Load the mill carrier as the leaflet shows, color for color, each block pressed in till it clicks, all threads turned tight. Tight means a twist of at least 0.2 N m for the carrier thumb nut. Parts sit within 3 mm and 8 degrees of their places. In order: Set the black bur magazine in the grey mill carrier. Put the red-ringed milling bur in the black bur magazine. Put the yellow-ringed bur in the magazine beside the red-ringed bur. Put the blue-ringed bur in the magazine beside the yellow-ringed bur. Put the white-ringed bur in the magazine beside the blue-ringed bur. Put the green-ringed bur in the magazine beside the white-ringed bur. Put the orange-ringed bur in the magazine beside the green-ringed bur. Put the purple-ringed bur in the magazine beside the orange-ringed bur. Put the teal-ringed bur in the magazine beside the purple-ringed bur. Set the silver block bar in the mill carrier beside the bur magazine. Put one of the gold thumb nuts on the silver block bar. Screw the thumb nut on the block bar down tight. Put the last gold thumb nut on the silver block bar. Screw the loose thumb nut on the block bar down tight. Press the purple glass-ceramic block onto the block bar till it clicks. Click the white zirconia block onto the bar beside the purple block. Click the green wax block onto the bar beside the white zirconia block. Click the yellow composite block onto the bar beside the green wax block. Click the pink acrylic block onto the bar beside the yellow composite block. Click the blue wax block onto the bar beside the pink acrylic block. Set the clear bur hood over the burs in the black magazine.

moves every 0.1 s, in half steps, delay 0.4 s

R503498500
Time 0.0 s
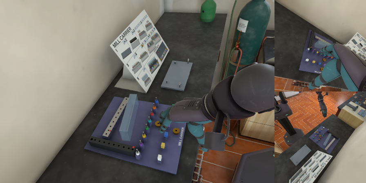C543 R513609314500600500419500559096t515488623i521606624m504606625r487607622l472604602e622533310

hold
Ri501500500r500489501l500498501
Ri502500500m501500500r500458494l502476507
Rm502500500r502437467l506446496
Rm502500500r503452448l507440467
Ri501500500l504464455
Rl501491467
Rl500501488
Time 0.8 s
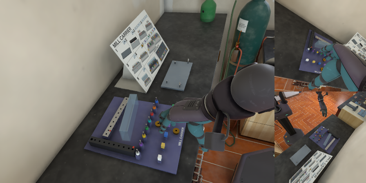C543 R513609314500600500419500559096t515488623i523605624m505606625r488560612l475574609e622533310

Rt500501500i500499500m500499500r500500495l501501494
R512498516t500512501i500485501m500488500
R524498537i500485501
R543498570500498500500t500514501i500488500m500488500
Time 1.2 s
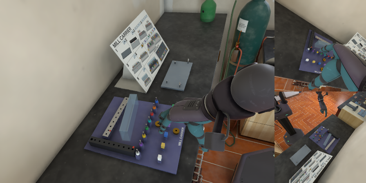C543 R513609314500600500419500559096t515488623i524605624m506606625r490540570l478538563e622533310

R561498599t500512500i500489500m500488500
R574498620500496500500t500513500i500488500m500488500
R582500631t500513500i500488500m500488500
R585500634500496500500t500511500i500495500m500488500
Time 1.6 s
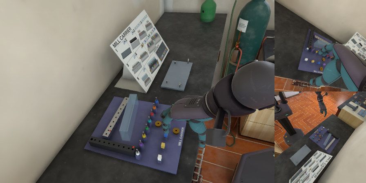C543 R515609318500600500419500559076t515501624i524590625m506594625r490540566l479539559e624530311

R585502637t500503500i500495500m500495500
R585500637500496500500t500502500m500495500
R585502637t500499500i500499500m500499500
R585500637500496500500t500509499i500496500m500495499r500501499l500501499
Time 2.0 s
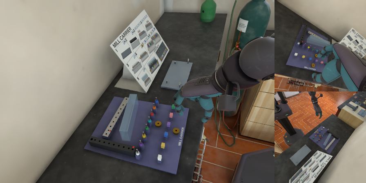C543 R526609337500600500418500557045t515517625i524576625m506578625r490540566l479539559e632521320

R585500637t500501500i500499500m500499500r500501500l500501500
R585500637500496500500t500508499i500496499m500496499r500500499l500500499
R586500636t500498500i500501500m500501500r500500501l500500501
R585500637500496500500
